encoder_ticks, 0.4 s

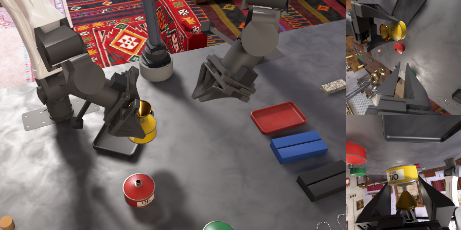R joints 14 -29 142 29 46 -41, 276 -147 904, 26 78 -56, -95 32 1, 69. L joints 38 18 74 60 65 36, 333 -32 997, 7 -59 -80, 16 80 -58, 16. Camera 827 -305 1519, -64 28 -72, 40 92 0
2203,1713,3667,2379,2569,1578,69,2476,2257,2888,2735,2785,2457,16

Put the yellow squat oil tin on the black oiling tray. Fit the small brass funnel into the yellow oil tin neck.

2135,1716,3667,2691,2456,1177,59,2464,2239,2908,2735,2785,2454,16
